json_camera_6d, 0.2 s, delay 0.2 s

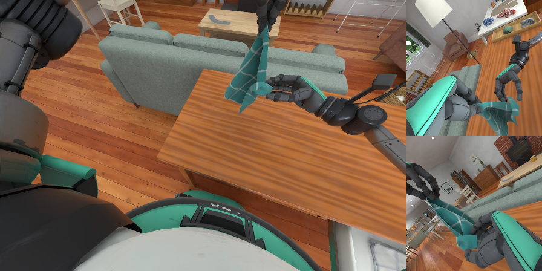R 198 -135 403, -98 -1 21, 11 -87 48, 33, tips 15 23 125, 21 71 125, 4 71 125, -13 72 122, -27 73 109. L 144 -256 313, 11 50 86, -96 28 -4, 0, tips 14 -40 125, 21 -51 126, 4 -51 126, -13 -47 121, -27 -49 110. Base. Head 15 54. Camera 1276, -3 -48 -87
{"right": {"position": [0.198, -0.135, 0.403], "rotation": [-0.175, -0.489, -0.854, 0.111, -0.872, 0.477], "gripper": 0.033, "thumb": [0.015, 0.023, 0.125], "index": [0.021, 0.071, 0.125], "middle": [0.004, 0.071, 0.125], "ring": [-0.013, 0.072, 0.122], "little": [-0.027, 0.073, 0.109]}, "left": {"position": [0.144, -0.256, 0.313], "rotation": [0.260, 0.822, -0.507, -0.960, 0.279, -0.040], "gripper": 0.000, "thumb": [0.014, -0.040, 0.125], "index": [0.021, -0.051, 0.126], "middle": [0.004, -0.051, 0.126], "ring": [-0.013, -0.047, 0.121], "little": [-0.027, -0.049, 0.110]}, "base": [0.000, 0.000, 0.000], "head": [0.263, 0.942]}

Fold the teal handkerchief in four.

{"right": {"position": [0.198, -0.135, 0.403], "rotation": [-0.175, -0.489, -0.854, 0.111, -0.872, 0.477], "gripper": 0.018, "thumb": [0.015, 0.032, 0.125], "index": [0.021, 0.063, 0.125], "middle": [0.004, 0.063, 0.125], "ring": [-0.013, 0.063, 0.122], "little": [-0.027, 0.065, 0.109]}, "left": {"position": [0.144, -0.256, 0.313], "rotation": [0.260, 0.822, -0.507, -0.960, 0.279, -0.040], "gripper": 0.000, "thumb": [0.017, -0.063, 0.117], "index": [0.020, -0.039, 0.121], "middle": [0.005, -0.046, 0.123], "ring": [-0.013, -0.048, 0.121], "little": [-0.027, -0.049, 0.110]}, "base": [0.000, 0.000, 0.000], "head": [0.262, 0.942]}
